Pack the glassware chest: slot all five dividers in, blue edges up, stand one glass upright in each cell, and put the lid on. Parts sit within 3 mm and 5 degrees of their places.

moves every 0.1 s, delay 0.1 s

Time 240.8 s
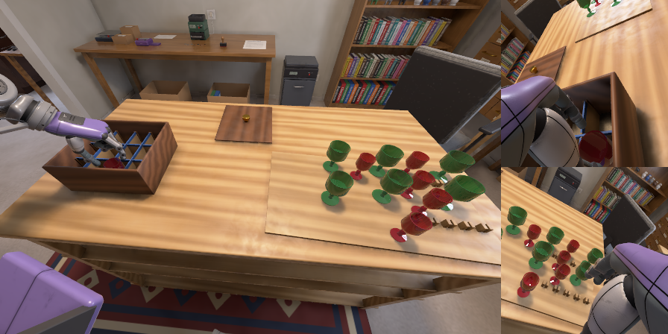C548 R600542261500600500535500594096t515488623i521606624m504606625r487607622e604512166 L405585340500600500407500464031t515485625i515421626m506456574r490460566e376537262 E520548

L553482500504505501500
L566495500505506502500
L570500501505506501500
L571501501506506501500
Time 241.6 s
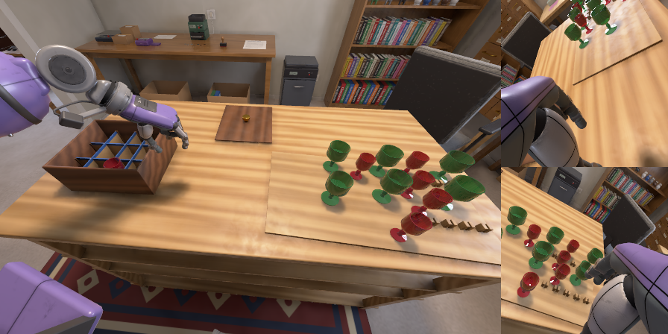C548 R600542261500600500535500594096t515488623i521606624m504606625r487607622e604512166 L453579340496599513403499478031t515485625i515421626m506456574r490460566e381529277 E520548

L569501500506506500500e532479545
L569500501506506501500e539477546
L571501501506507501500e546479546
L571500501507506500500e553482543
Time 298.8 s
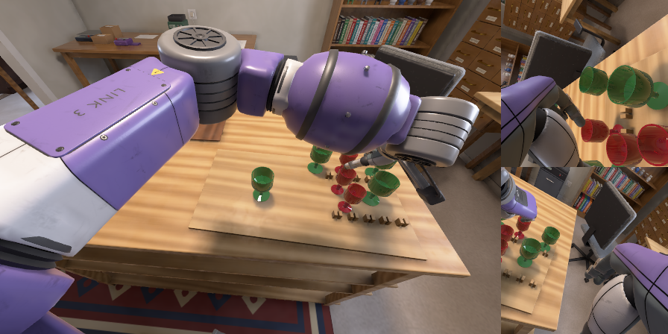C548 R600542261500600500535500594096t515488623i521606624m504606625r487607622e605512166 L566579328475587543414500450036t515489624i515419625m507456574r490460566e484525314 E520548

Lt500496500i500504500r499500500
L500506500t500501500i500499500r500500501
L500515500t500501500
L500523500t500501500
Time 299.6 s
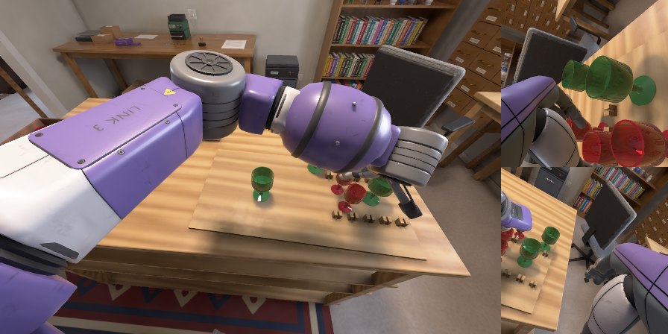C548 R600542261500600500535500594096t515488623i521606624m504606625r487607622e604512166 L566591328475587543414500450032t515486624i515421625m506456574r490460566e485532314 E520548

hold
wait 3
Lt500499500i500501500
Lt500495500i500505500
hold
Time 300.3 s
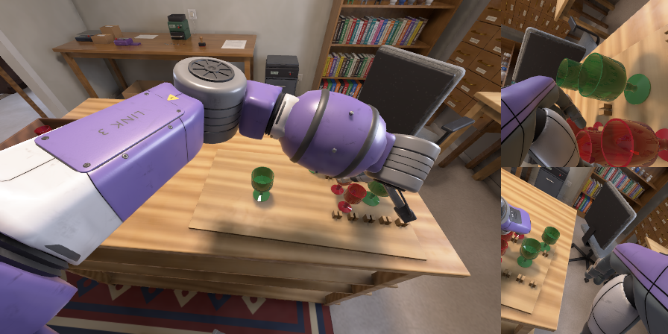C548 R600542261500600500535500594096t515488623i521606624m504606625r487607622e604512166 L566593328475587543414500450030t515485624i515422625m506456574r490460566e485534314 E520548

Lt500495500i500505500
Lt500496500i500504500
Lt500496500i500504500
Lt500496500i500504500
Lt500498500i500503500
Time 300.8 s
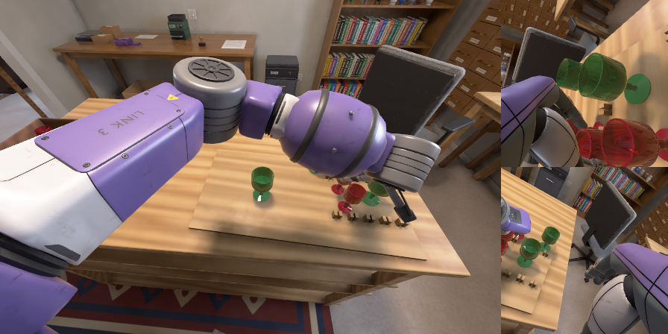C548 R600542261500600500535500594096t515488623i521606624m504606625r487607622e604512166 L566593328475587543414500450023t515480625i515427625m506457574r490460566e485534314 E520548

Lt500494499i500507499m501500498r500500498
Lt501491498i501509498m501500497r500500497
Lt501489498i501511498m500500497
L500493500m500500497r500500497
L500484500m500500497r500500497e499487501
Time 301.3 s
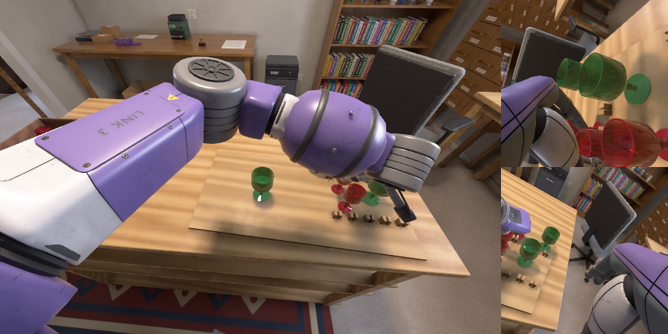C548 R600542261500600500535500594096t515488623i521606624m504606625r487607622e604512166 L566593328475587543414500450021t515479624i515428625m506457571r490460564e485533314 E520548

L500469500t500489498i501511498m500500497
L500457500t500488498m500500497r500500497
L500448500m500500497
L499444500i501511498m500500497r500499497e497467498
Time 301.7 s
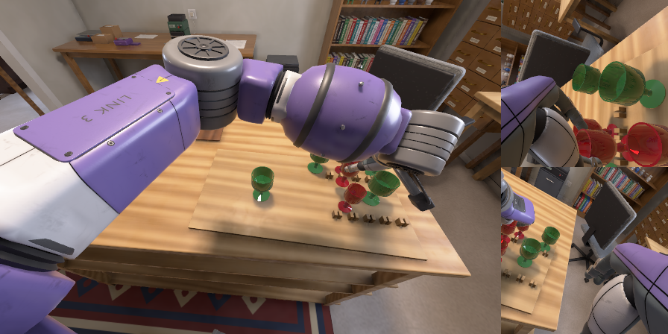C548 R600542261500600500535500594096t515488623i521606624m504606625r487607622e604512166 L566578328475587543414500450021t515479624i515429625m506456567r490460560e484524314 E520548

L485451503500497501500t501486497i501513497m500500497r500499497
L464465507500493501500
L446481511500489500500m500499498r500499498
L437492513500487500500e450493512
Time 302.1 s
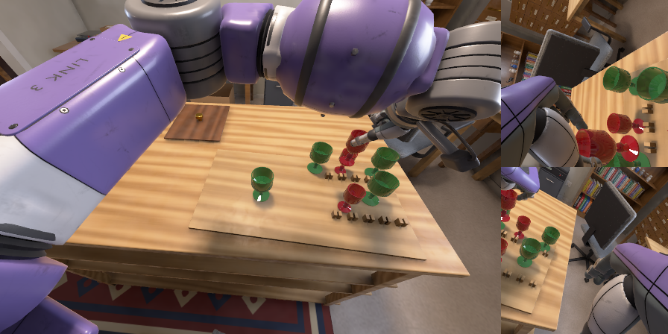C548 R600543261500600500535500594096t515488623i521606624m504606625r487607622e604512166 L556561330472586542417500444021t515478624i515429625m506456564r490459557e473515317 E520548

L432499513500487500500m500499499r499498499e446497510
L431501513500487501500e445500507
L431501514500486501500e445501503
L431500514500486501500e445499498
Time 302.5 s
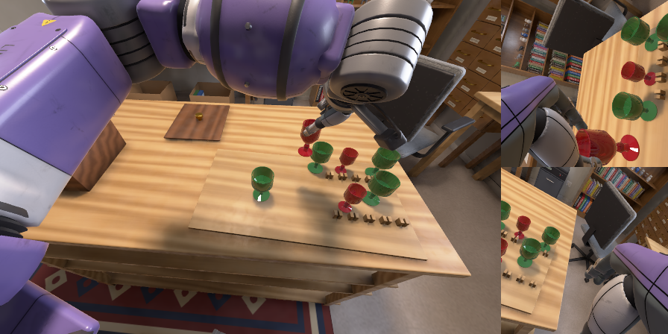C548 R600542261500600500535500594096t515488623i521606624m504606625r487607622e604512166 L528559336465586536428501430021t515478624i515429625m506455563r489457555e451514320 E520548

L432502514500486501500e445503495
L431501514500486500500e442504490
L432500514500487500500e443503485
L432502513499487501500
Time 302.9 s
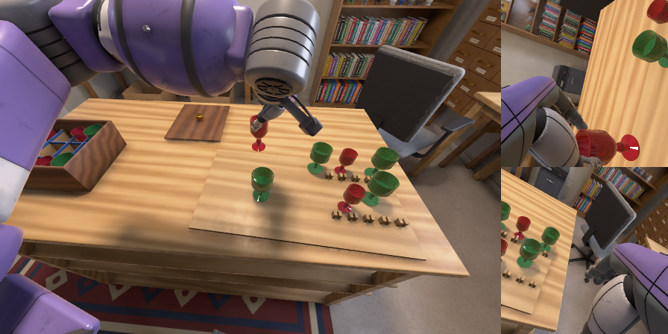C548 R600543261500600500535500594096t515488623i521606624m504606625r487607622e604512166 L499560341460587529443501418021t515478624i515429625m506455563r489457555e427515316 E520548

L431500513500486501500
L433500513500487500500
L433500514500487500500e451508469
L432500513500487501500
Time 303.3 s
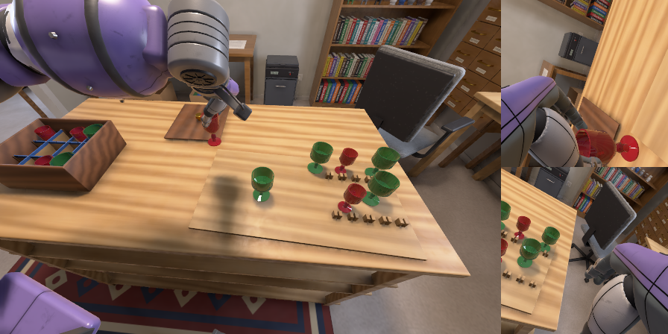C548 R600542261500600500535500594096t515488623i521606624m504606625r487607622e604512166 L470560347455587521460501409021t515478624i515429625m506455563r489457555e404519305 E520548

L432499511500487501500
L430499509500486501500
L430500505500486500500
L432501501500487500500
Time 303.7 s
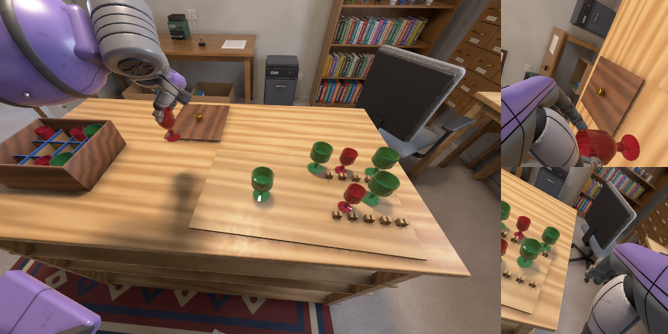C548 R600542261500600500535500594096t515488623i521606624m504606625r487607622e604512166 L442560351451587511478500402021t515478624i515429625m506455563r489457555e389524289 E520548

L431500498500487500500
L430500497500486501500
L432500497500487501500
L431500497500487501500
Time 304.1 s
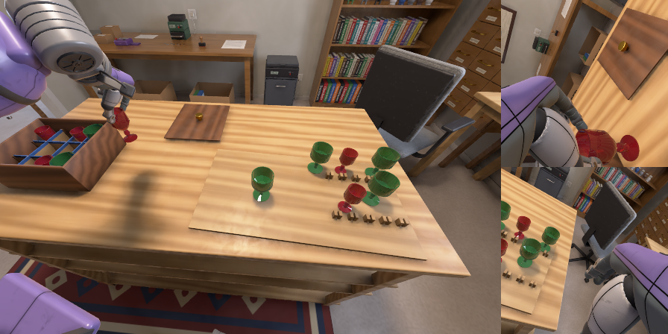C548 R600542261500600500535500594096t515488623i521606624m504606625r487607622e604512166 L412560350450587501497500400021t515478624i515429625m506455563r489457555e379529273 E520548

Re500500499 L431500497500487500500e490511471
L431500497500486500500
L431500497501486500500
L431500496500487501500
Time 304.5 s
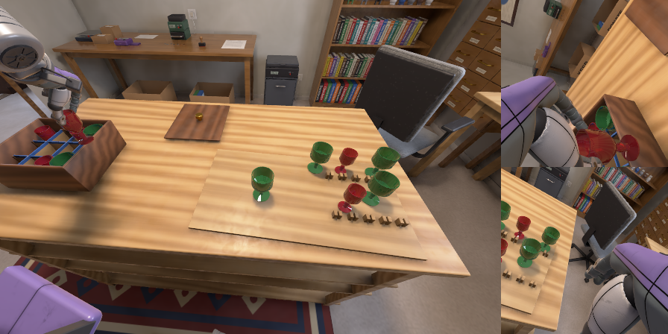C548 R600542261500600500535500594096t515488623i521606624m504606625r487607622e604512166 L383560349451587491517500401021t515478624i515429625m506455563r489457555e376532263 E520548

L431499496500487501500
L431500497500487501500e500502496
L431500498501487501500e500501501
L431500498501487501500e502500507
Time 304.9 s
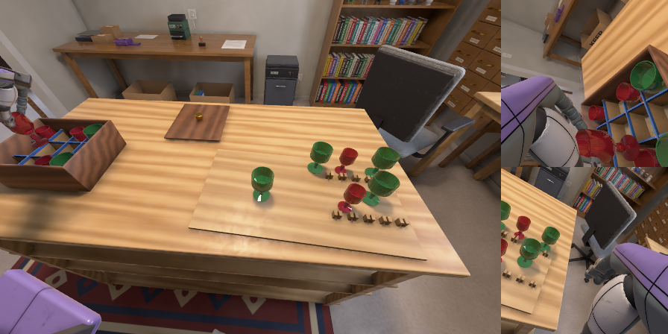C548 R600542261500600500535500594096t515488623i521606624m504606625r487607622e604512166 L354560347454587482535500406021t515478624i515429625m506455563r489457555e375533260 E520548

L436500497501488501500
L444501498501489501500
L461506499500492501500
L479511501
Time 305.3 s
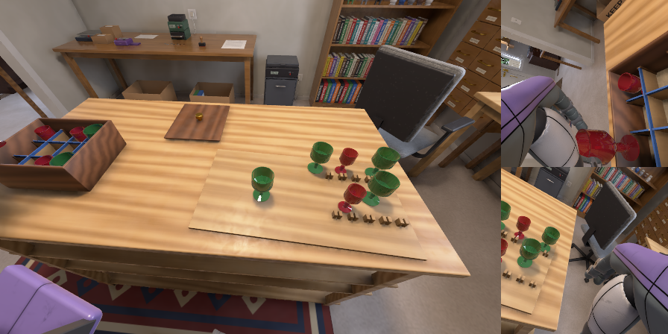C548 R600542261500600500535500594096t515488623i521606624m504606625r487607622e605512166 L331561345457587476550500413021t515478624i515429625m506455563r489457555e376532263 E520548

L493509502500499501500
L499504501
hold
hold
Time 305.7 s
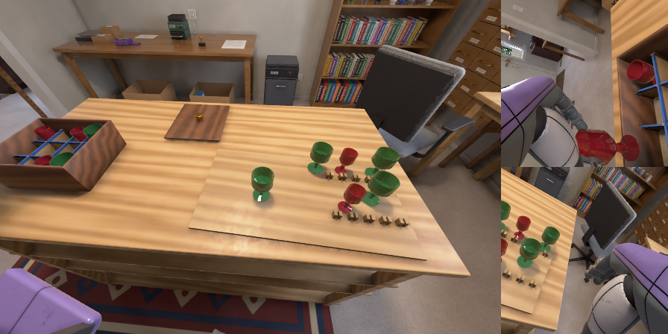C548 R600542261500600500535500594096t515488623i521606624m504606625r487607622e604512166 L325564345457586474553500415021t515478624i515429625m506455563r489457555e377531265 E520548

L501500501
hold
hold
L501500501
hold
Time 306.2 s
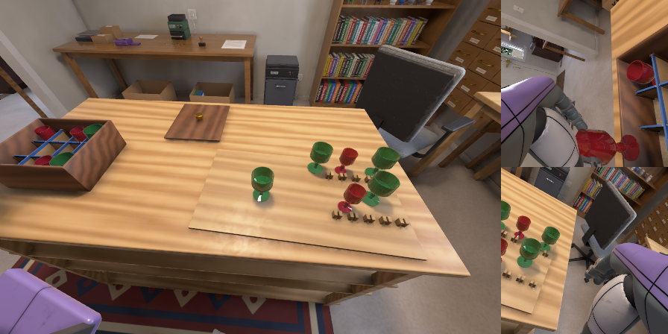C548 R600542261500600500535500594096t515488623i521606624m504606625r487607622e605512166 L325564345457586474553500415021t515478624i515429625m506455563r489457555e377531265 E520548

L501500500
hold
hold
L500507500
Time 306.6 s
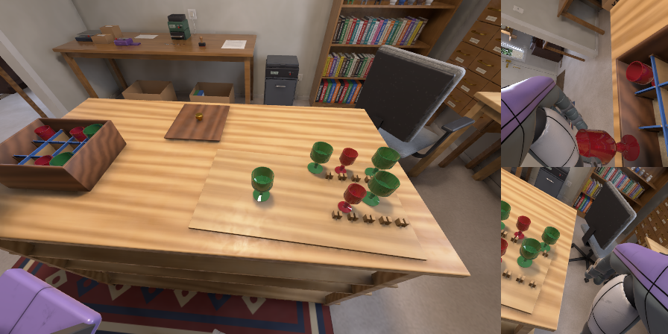C548 R600542261500600500535500594096t515488623i521606624m504606625r487607622e605512166 L326564345457586474553500415021t515478624i515429625m506455563r489457555e377531265 E520548

L499516500
L499525499
L500531499
L500533500
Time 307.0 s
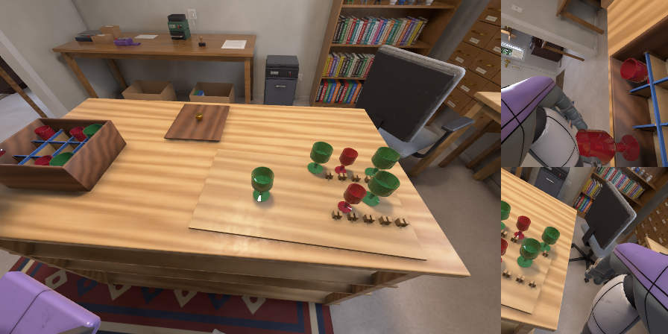C548 R600542261500600500535500594096t515488623i521606624m504606625r487607622e604512166 L325572345457586474553500415021t515478624i515429625m506455563r489457555e376532264 E520548

L500531500
L500528500500501500500
L500525500
L500521500
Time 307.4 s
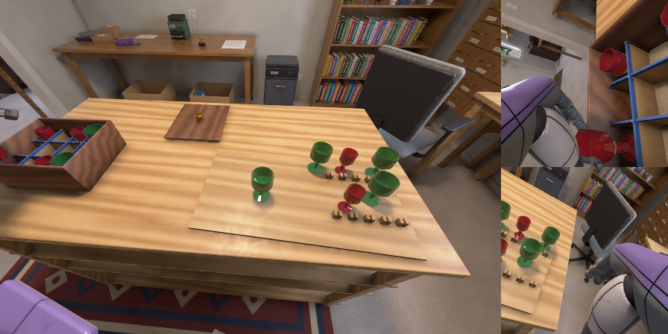C548 R600542261500600500535500594096t515488623i521606624m504606625r487607622e605512166 L325583345457586474552500415021t515478624i515429625m506455563r489457555e376532265 E520548

L500518501
L500515501
L500512500
L500506499
